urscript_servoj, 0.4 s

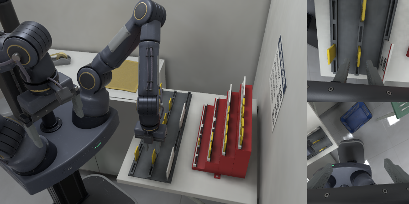R joints -19 11 16 70 -21 110 30, 377 -147 476, 0 0 -100, 0 -100 0, 110. L joints 19 33 33 122 -54 48 -11, 374 168 88, 0 0 -100, 90 43 0, 34. Torso joints 585. Base. Camera 886 -371 978, -50 56 -66, 77 63 -6
servoj([-0.3353, 0.1929, 0.2803, 1.2303, -0.3581, 1.9151, 0.5268]) # right
rq_move(0) # right
servoj([0.3367, 0.5833, 0.5805, 2.1288, -0.9504, 0.8424, -0.1847]) # left
rq_move(177) # left
set_torso([0.585])
set_base([0.000, 0.000, 0.0000])

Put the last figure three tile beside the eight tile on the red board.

servoj([0.3167, 0.6559, 0.5132, 2.1327, -1.0437, 0.7795, -0.1230]) # left
set_base([0.000, 0.000, 0.0002])
